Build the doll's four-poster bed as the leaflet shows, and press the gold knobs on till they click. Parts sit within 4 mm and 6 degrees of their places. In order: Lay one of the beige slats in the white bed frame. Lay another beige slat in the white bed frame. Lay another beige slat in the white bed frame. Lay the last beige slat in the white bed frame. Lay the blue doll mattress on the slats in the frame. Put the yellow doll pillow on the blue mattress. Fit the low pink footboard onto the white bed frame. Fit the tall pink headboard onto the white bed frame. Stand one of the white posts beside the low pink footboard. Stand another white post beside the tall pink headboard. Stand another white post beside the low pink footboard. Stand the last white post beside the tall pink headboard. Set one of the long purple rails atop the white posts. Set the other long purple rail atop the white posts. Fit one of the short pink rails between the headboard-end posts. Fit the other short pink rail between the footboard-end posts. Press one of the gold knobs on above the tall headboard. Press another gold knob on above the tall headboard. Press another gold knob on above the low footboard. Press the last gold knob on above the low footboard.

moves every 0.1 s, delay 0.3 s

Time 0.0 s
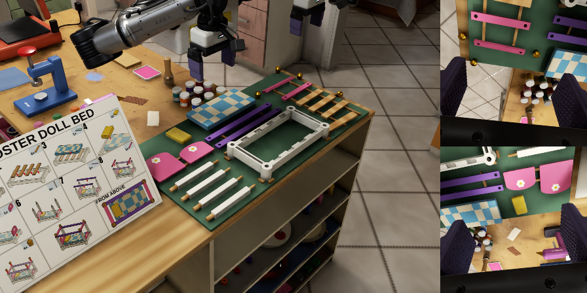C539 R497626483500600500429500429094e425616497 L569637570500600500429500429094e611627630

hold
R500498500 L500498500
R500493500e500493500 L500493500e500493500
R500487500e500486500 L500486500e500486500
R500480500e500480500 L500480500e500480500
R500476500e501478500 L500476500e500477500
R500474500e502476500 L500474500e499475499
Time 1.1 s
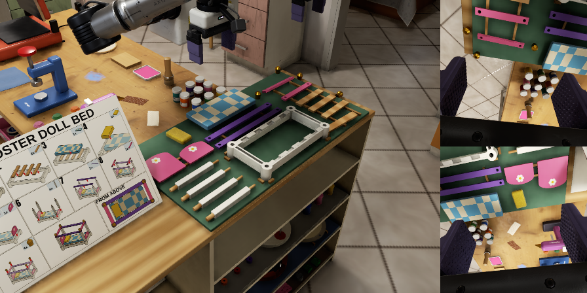C539 R497614483500600500429500429094e426606497 L569625570500600500429500429094e611616630

R500479500e500478500 L500479500e500479500
R500480500e500479500 L500479500e500479500
R500480500e500480500 L500480500e500480500
R500479500e500479500 L500480500e500479500
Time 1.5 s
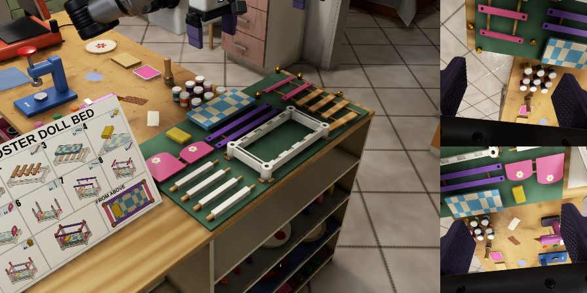C539 R498605483500600500429500429094e426597497 L569615570500600500429500429094e611607630

R500478500e500478500 L500479500e500479500
R500478500e500478500 L500478500e500478500
R500480500e499479500 L500480500e500479500
R500485500e498481500 L500484500e501482501
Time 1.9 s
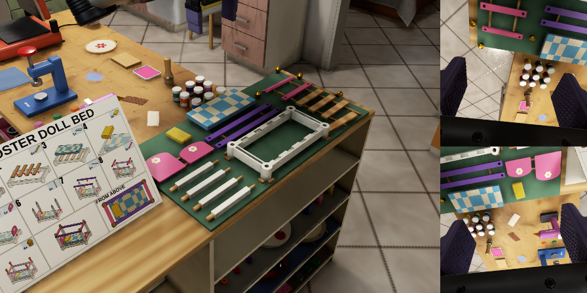C539 R498596483500600500429500429094e426588497 L569607570500600500429500429094e611598630

R500491500e498488500 L500491500e501489501
R500497500
hold
hold
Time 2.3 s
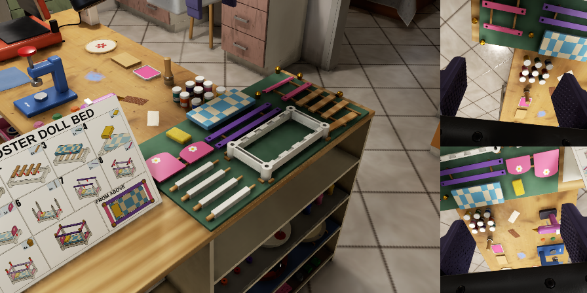C539 R498588483500600500429500429094e426579497 L569599570500600500429500429094e611589630

hold
hold
B500499497
B500496486
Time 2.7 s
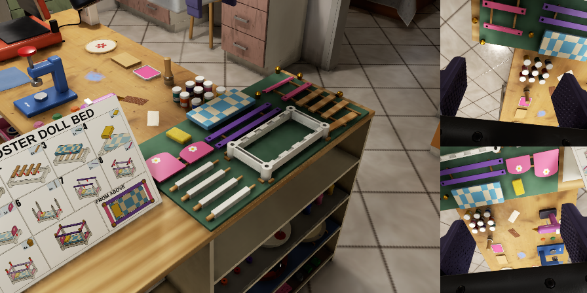C539 R498588483500600500429500429094e426578497 L569599570500600500429500429094e611589630

B500492471
B500488455
B501484442
B502482432
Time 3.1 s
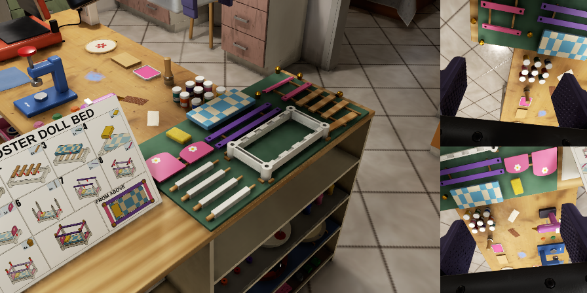C539 R493588482500600500427500431094e423578497 L567599567500600500427500431094e610589628

B502481428
B503481429
B504482434
B504485443
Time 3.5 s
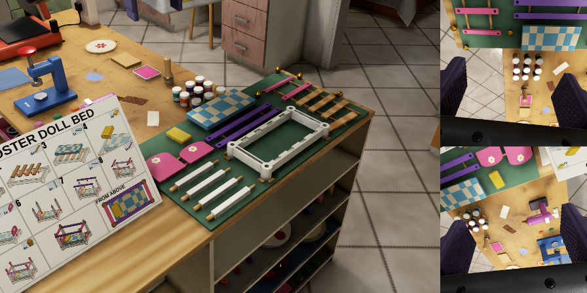C539 R462588476500600500417500445094e398578503 L549599548500600500417500445094e603589602

B504489456
B503493472
B501497488
hold
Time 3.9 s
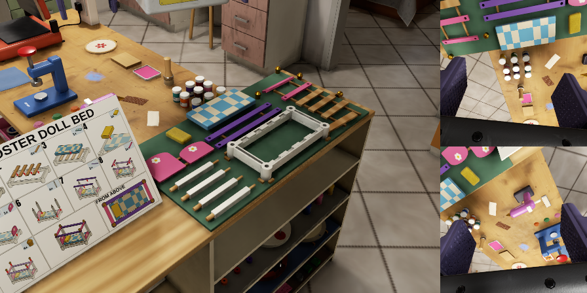C539 R428588476500600500408500461094e369578514 L527599530500600500408500461094e590588573

hold
hold
hold
hold
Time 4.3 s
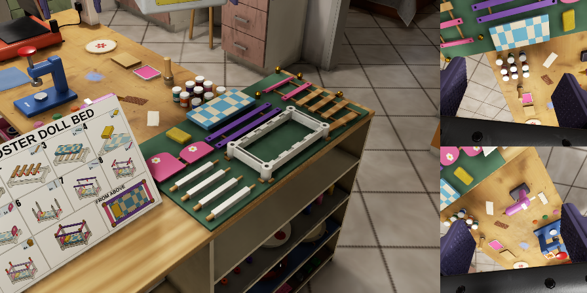C539 R423588477500600500407500464094e362578518 L523599527500600500407500464094e586588565

hold
L507508500500495500460e509498508
L514517500500490499460e516496515
L521525500501485499460e521494521
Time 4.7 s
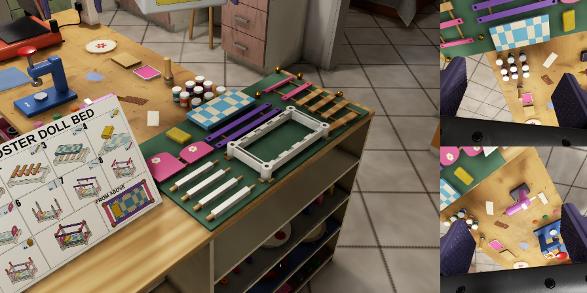C539 R423588477500600500407500464094e362578518 L523599527500600500407500464094e586588565

L524529500501482499500e521492523
L526531500501481499500e521490525
L526531500500481499460e518492523
L526531500500481499461e516500520
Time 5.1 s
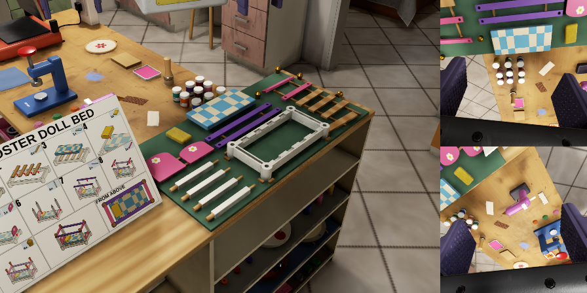C539 R423588477500600500407500464094e362578518 L529607527501600501414501449092e591587570

L526531500500481499500
L526531500500481499500
L526531500500480499500
L526531500500480498500
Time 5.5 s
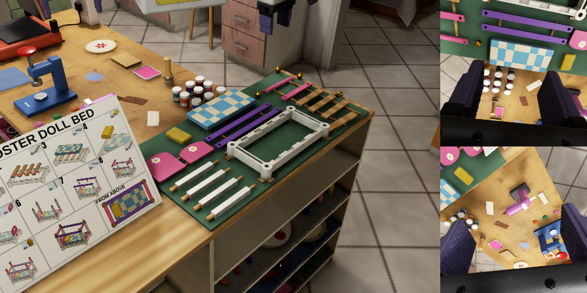C539 R423588477500600500407500464094e362578518 L540620527502600502431503428056e599585579

L526532500500481498500
L526531500500482498500
L526531500500481499500
L526531500500481499500
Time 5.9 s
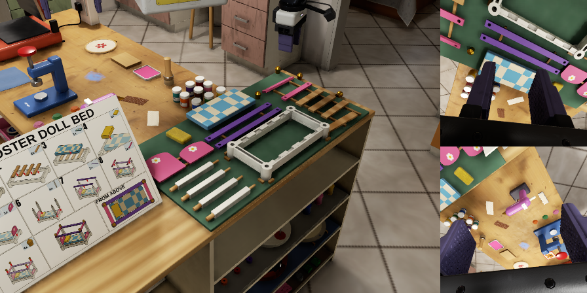C539 R423588477500600500407500464094e362578518 L551633527503600503455504411039e604591586

L526531500500481498500
L526531499499481498500
L526532499499481498500
L525531500500481498500
